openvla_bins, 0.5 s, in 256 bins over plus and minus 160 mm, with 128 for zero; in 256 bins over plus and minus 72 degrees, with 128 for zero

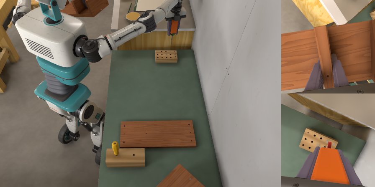R 209 -400 1570, 0 61 79, 96 -21 16, 42. L -358 -566 1531, 27 69 67, 83 19 -53, 18. Base. Camera 1180, -1 -62 -78

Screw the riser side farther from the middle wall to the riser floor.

126 149 150 127 128 128 64 128 128 128 128 128 128 0 128 128 128
